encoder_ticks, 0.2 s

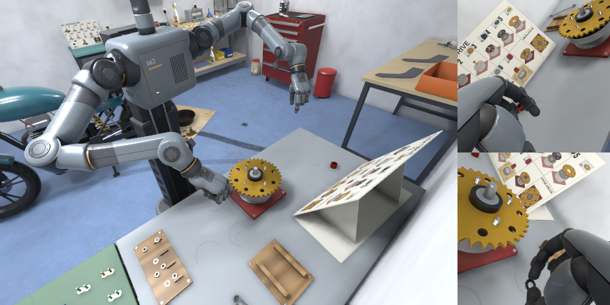R joints 17 64 -36 124 40 -59 35, 532 -205 114, 0 0 -100, 93 37 0, 2, tips 17 32 108, 25 57 109, 6 45 65, -13 42 58. L joints 35 103 -47 119 109 -37 -19, 517 347 184, 0 0 -100, -76 65 0, 36, tips 17 -10 124, 27 -82 125, 6 -44 75, -13 -40 67. Torso joints 733. Base. Camera 851 -485 668, -51 56 -66, 77 63 -6
2243,2778,1643,3464,2505,1382,2448,2,17,32,108,25,57,109,6,45,65,-13,42,58,2444,3219,1512,3397,3284,1633,1826,36,17,-10,124,27,-82,125,6,-44,75,-13,-40,67,733,0,0,2048

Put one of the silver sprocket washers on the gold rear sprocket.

2318,2667,1588,3452,2387,1246,2593,0,18,36,105,24,54,107,6,45,65,-13,41,59,2444,3220,1512,3396,3286,1633,1824,36,16,-10,124,26,-82,125,6,-44,75,-13,-40,67,733,0,0,2048
